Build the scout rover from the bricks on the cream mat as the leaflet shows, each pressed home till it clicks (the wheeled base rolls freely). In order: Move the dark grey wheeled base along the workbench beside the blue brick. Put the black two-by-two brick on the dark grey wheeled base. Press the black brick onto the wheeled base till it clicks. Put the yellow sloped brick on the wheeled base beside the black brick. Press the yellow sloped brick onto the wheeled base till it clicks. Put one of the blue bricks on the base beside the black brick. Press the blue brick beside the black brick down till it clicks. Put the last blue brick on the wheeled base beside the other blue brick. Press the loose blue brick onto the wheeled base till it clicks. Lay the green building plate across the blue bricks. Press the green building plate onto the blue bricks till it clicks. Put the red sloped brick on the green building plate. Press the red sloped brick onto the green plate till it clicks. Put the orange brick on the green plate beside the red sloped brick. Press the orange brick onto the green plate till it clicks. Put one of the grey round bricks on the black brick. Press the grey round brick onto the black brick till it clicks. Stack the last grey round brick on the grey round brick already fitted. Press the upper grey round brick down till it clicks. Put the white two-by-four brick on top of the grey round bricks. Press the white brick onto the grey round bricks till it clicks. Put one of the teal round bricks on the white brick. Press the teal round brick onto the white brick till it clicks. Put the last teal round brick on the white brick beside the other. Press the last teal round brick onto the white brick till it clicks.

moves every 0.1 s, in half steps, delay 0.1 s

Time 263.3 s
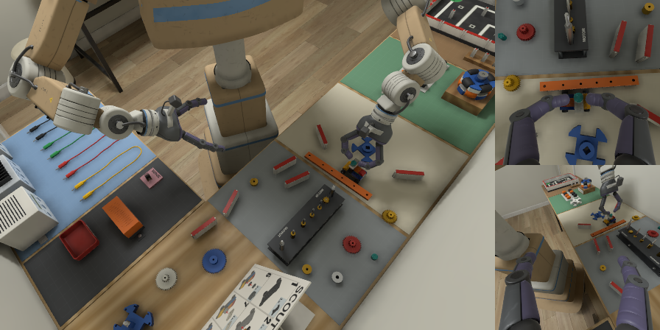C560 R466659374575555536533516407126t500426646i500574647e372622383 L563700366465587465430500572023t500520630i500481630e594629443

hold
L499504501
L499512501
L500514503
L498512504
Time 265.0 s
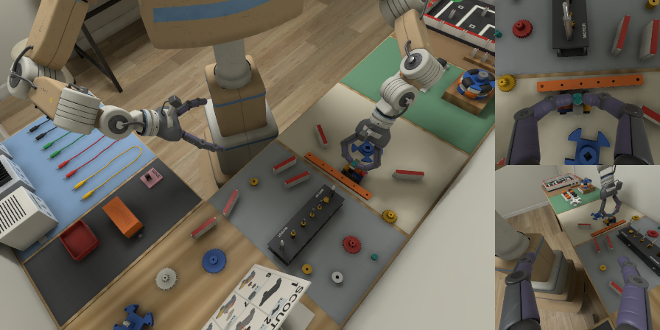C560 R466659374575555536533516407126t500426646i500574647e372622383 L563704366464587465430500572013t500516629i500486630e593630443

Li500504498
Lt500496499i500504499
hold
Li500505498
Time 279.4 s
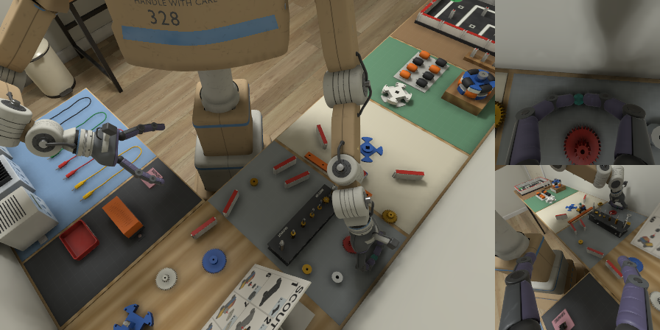C560 R435659354582555515508516402126t500426646i500574647e347622387 L569718302539587469437500422011t500516629i500488629e549641384

hold
Lt500493497
hold
hold
L502482504500502500500
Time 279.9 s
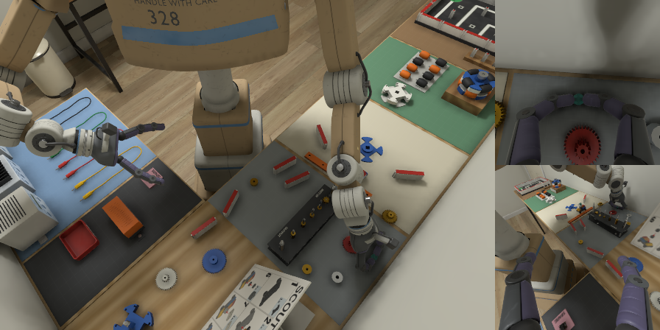C560 R435659354582555515507516402126t500426646i500574647e347622388 L569718302539587469437500422011t500515629i500488630e549641384

L501466506500508500500
L499448509499522502500t500495498i500507496
L500436519500538500500t500496499i500506497
L501434536500548500500t500495498i500508496
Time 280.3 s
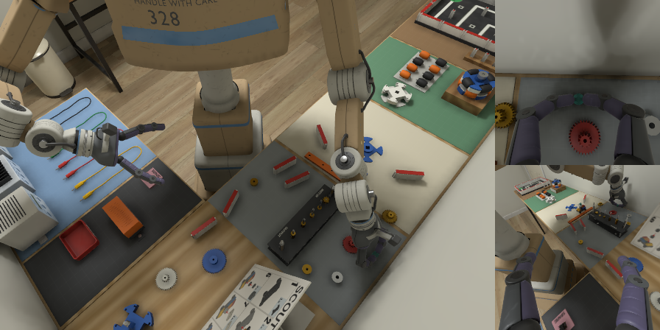C560 R435659354582555515508516402126t500426646i500574647e347622388 L569710304535587464429500430011t500515629i500488630e556644393

L501440555500554500500t500494497i500509495
L502454572500558500500i500510494
L501470581500558500500t500493496i500511494
L502484588500558500500e455524564
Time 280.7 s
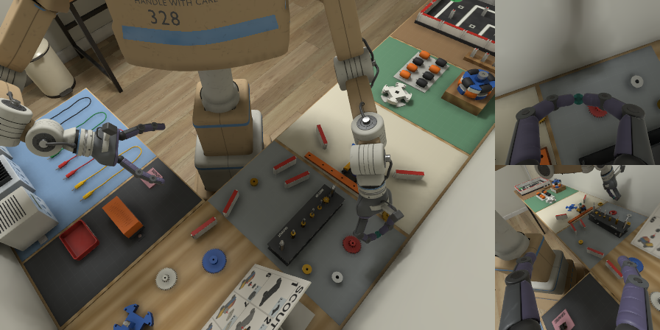C560 R435658354582555515508516402126t500426646i500574647e347622387 L568699316518587453407500464011t500515630i500488630e556651413

L502494591500558500500t500492496i500512494e461514540
L502498588500558500500e493504522
L501500590502558501500e546488531
L500500592503558502500e589472550
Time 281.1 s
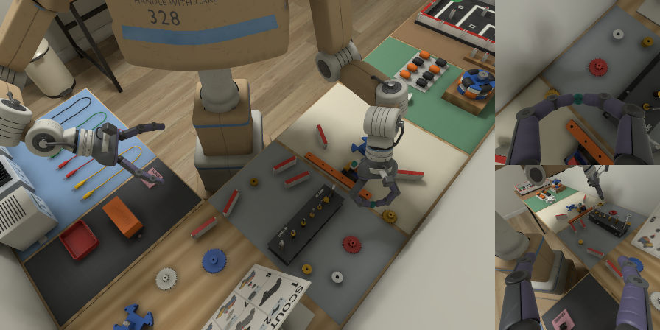C560 R435659354582555515508516402126t500426646i500574647e347622387 L568698335498586449400502507010t500515629i500488630e555652423

L498498593502560504500e604456564
L498498591502558504500e599446564
L497498588502558504500e591436559
L496502582501556503500e576436548
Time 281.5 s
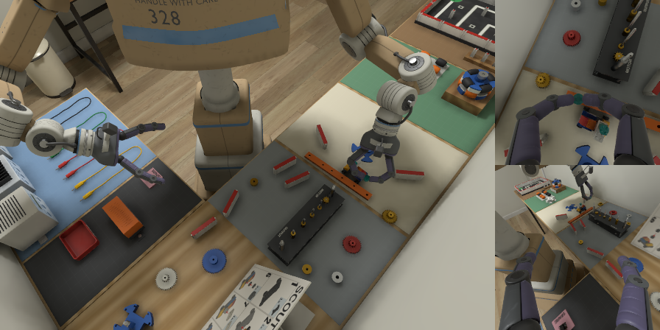C560 R436658354582555515508516402126t500426646i500574647e347622387 L568698355477587456413502549010t500515629i500488630e575641438

L497506573501550503500e562442536
L498510553501534503500t500494497i500511494e544456520
L500512531502520501500i500509495e528470508
L499510516t500497499i500506498e513484501
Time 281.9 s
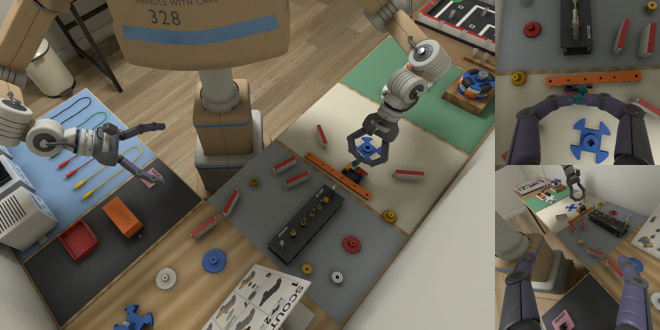C560 R436658354582555515507516402126t500426646i500574647e347622387 L567700369463587466433501574011t500515629i500488630e585631444

Le504494500
L497498501499500502500i500506497
L497496501
L499496502
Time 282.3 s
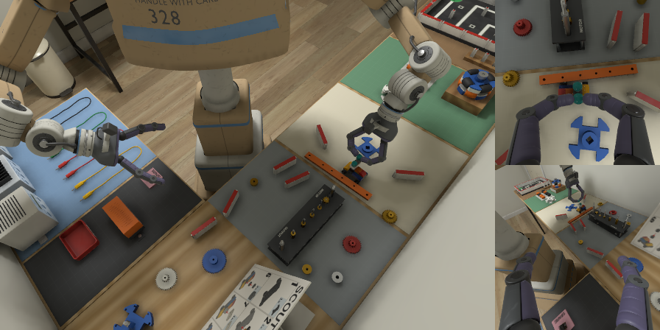C560 R436659354582555515507516402126t500426646i500574647e347622387 L567701369462587467434500575011t500515630i500488631e586630444

hold
L499502502
L500508500e504496498
L498510499e508494498
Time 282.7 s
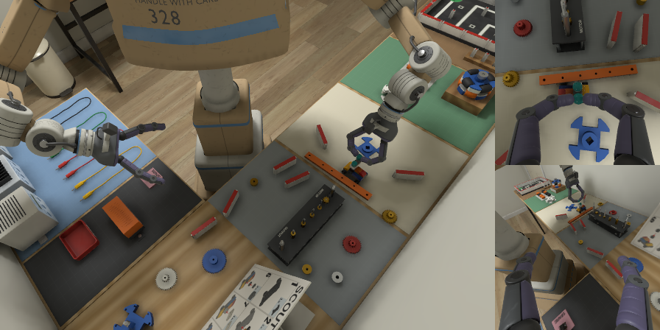C560 R436658354582555515507516402126t500426646i500574647e347621387 L567702369462586467434500575011t500516630i500488631e586630444

L499510502e507494497
Le504496498
hold
hold
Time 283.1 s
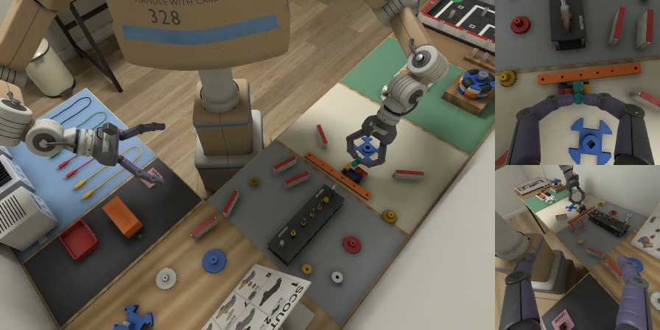C560 R436658354582555515507516401126t500426646i500574647e347621387 L567704369462586467434500575011t500516630i500488631e587629443

L497498501499498497500
L497500501
hold
hold
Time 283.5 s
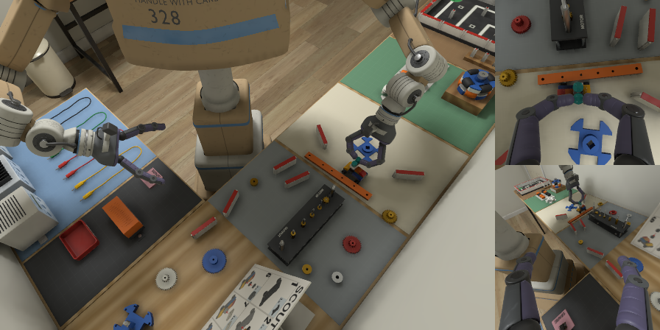C560 R436659354582555515507516402126t500426646i500574647e347621387 L566704369464587466433501574011t500516630i500488631e586630444

L499498502
L499500502
L499502502
L499502502
hold
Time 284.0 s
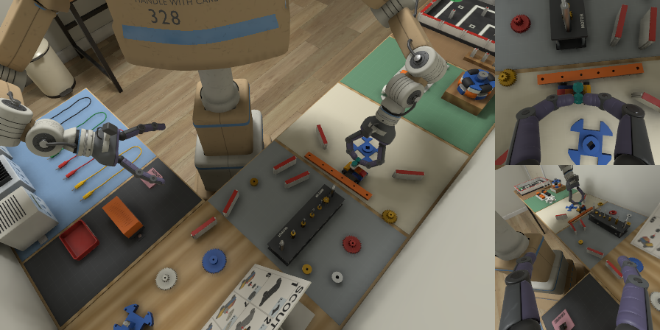C560 R436658354582555515507516401126t500426646i500574647e347621387 L566705369464587466433501574011t500515630i500488630e586630444

L497500501t500495498i500507497
Lt500495497i500508496
Lt500494497i500509495
L498500503t500493497i500511495
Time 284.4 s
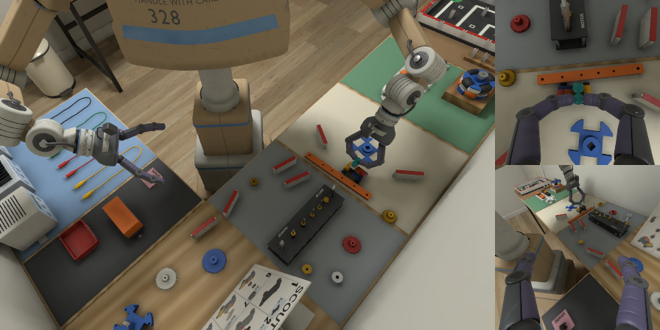C560 R436659354582555515507516402126t500426646i500574647e347621387 L566705369464587466433501574011t500515629i500488630e586630444

L501500506i500512494
Lt500492496
hold
hold
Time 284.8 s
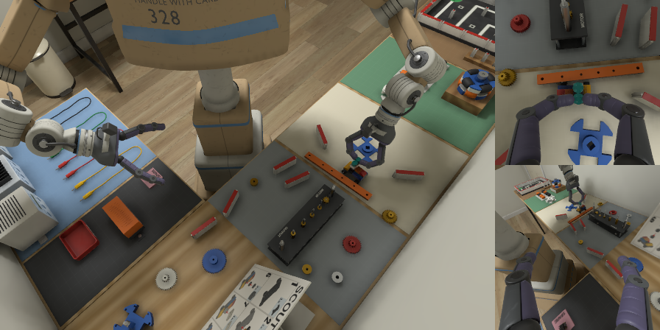C560 R435658354582555515507516402126t500426646i500574647e347621387 L566705369464587466433501574010t500515629i500488630e586630444

hold
hold
L501498503t500494497i500510495
L499496502t500498499i500504498
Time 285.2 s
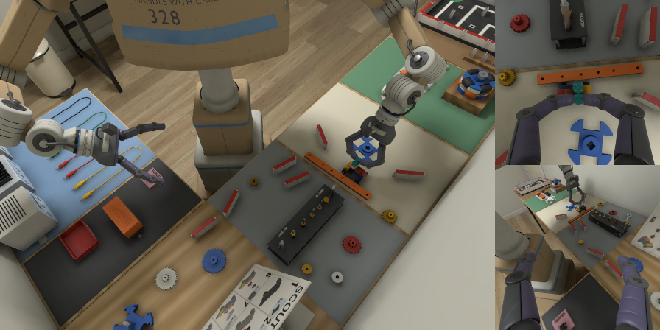C560 R435659354582555515507516402126t500426646i500574647e347621387 L567705369464587466433501574010t500515629i500488630e586630444

Lt500501500i500499500
L499496502t500503500i500497500
L499484502t500504500i500496500
L499472502
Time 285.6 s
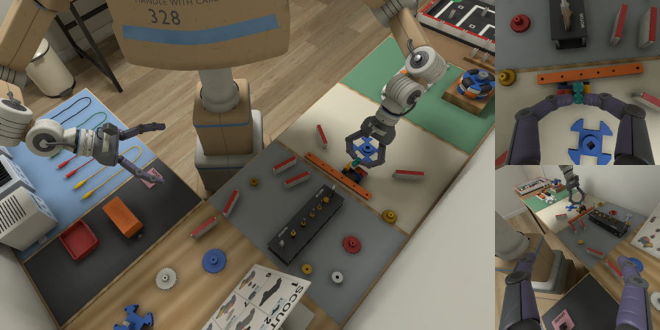C560 R436658354582555515507516402126t500426646i500574647e347621387 L567703369464587466433501574016t500518630i500485630e587629444

L498478503t500501500i500497500
L498490503t500499500
hold
Li500499500
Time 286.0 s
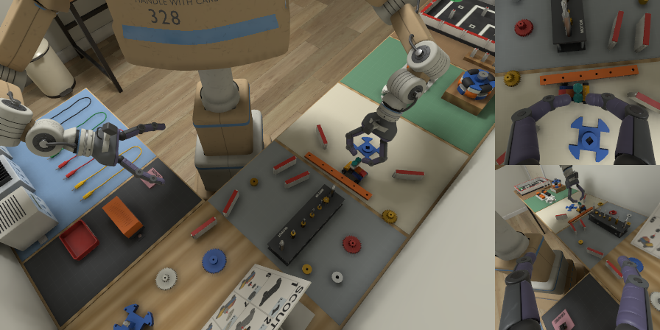C560 R436658354582555515507516402126t500426646i500574647e347621387 L566701369464587466433501574020t500518630i500482631e587628444

hold
hold
hold
L497498501
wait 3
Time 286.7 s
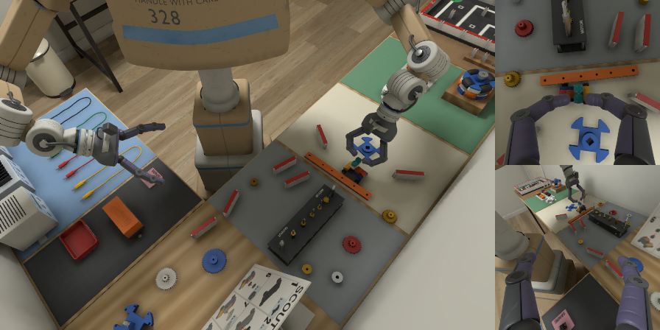C560 R436658354582555515507516402126t500426646i500574647e347621387 L566701369464587466433501574020t500518630i500482631e587628444

L497498501t500495500i500505500
L497498501502500501500
Li500505500
Lt500497500i500505500
Lt500497500i500505500
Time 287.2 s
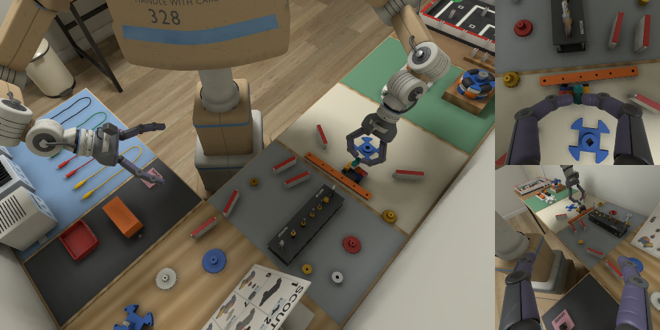C560 R436658354582555515507516402126t500426646i500574647e347621387 L566701369463587467433500574008t500513630i500488631e588628443

L499498502t500497500i500505500
L499502502t500497500i500505500
L497506501t500496500i500505500
L497510501t500496500i500504500
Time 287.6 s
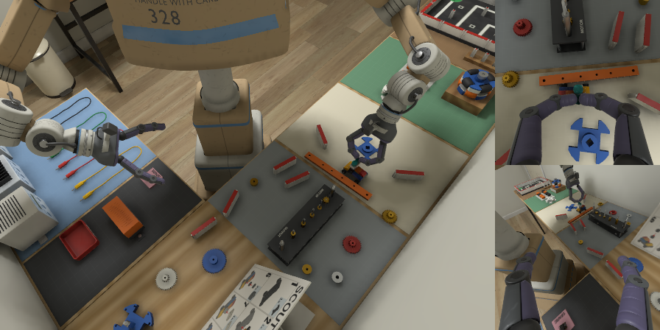C560 R436658354582555515507516402126t500426646i500574647e347621387 L566702369463587467433500574000t500509630i500494630e587629443

L497514501t500496500
L496520500t500497501
L494524501t500502501i500500501
L493524503t500498499i500507497
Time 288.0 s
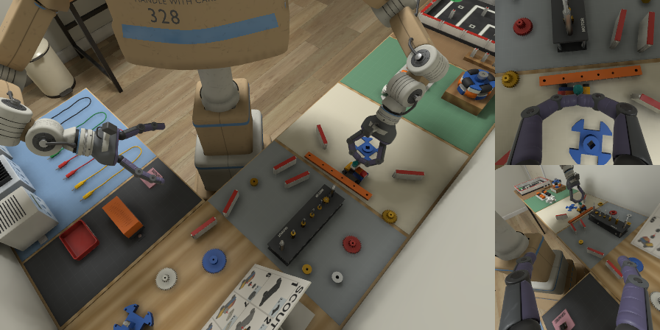C560 R435658354582555515508515401126t500426646i500574647e347621387 L566703368463587466433501574000t500506627i500494628e587629443

L493520503t500494497i500514493
L495510504t500490496i500518490
L497498505i500518491
L500488504
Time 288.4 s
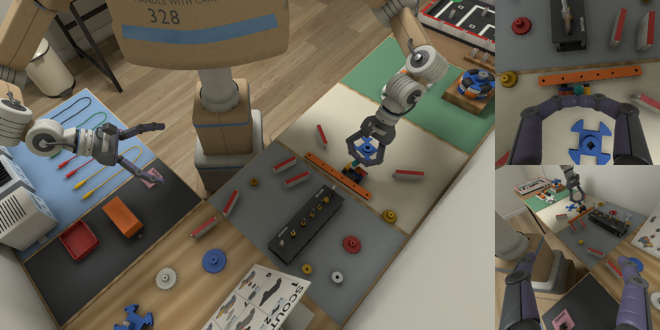C560 R436659354582555515507516402126t500426646i500574647e347622387 L566703368463587467433500574000t500507628i500495629e587629443

L498480503499500502500i500518489
L498482503t500489493i500518487
Li500518487
hold
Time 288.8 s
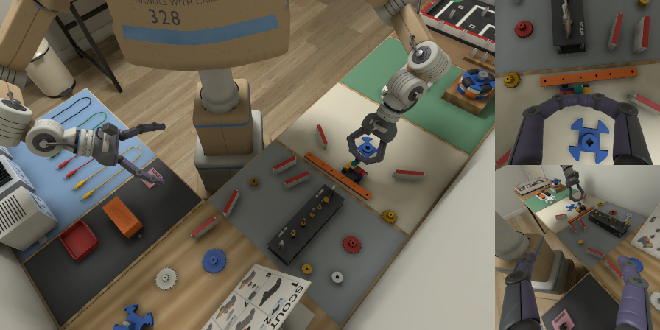C560 R435658354582555515507516401126t500426646i500574647e347621387 L566700369463587467433500574000t500507629i500496630e588628444

hold
Lt500488493
L497498501i500519487
L492502497t500490494i500516489
L490504496t500495496i500510493
L494504499t500499499i500504497
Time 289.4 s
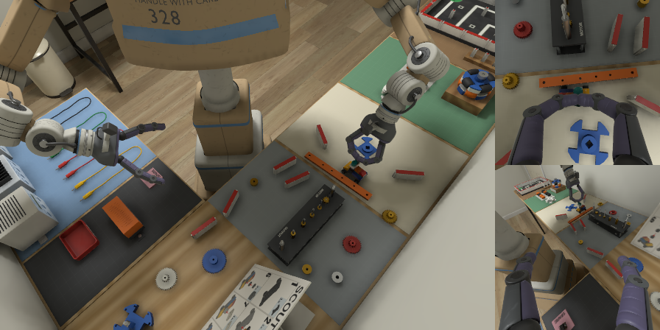C560 R436658354582555515507516402126t500426646i500574647e347621387 L565701368463587467433500575000t500507629i500495630e587629443

L497506501t500501500i500502499
L497510501i500501499
L497510501
L496514502t500496498i500506497
